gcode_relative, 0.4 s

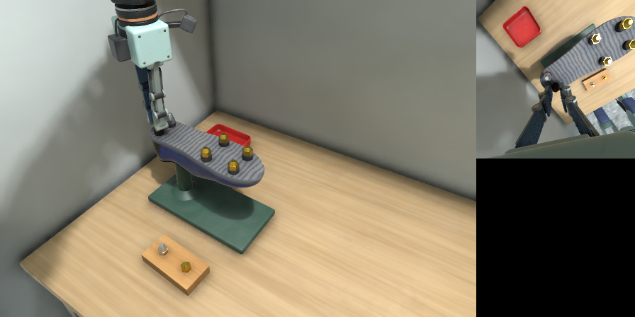R 579 346 215, -1 0 -100, -10 -100 0, 19. Base. Camera 322 -182 580, 51 57 -64, 74 -67 -1

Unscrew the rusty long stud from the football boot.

G91 G1 X0.5 Y-0.8 Z-0.7 A-0.3 B-0.4 C-45.1 S19.2
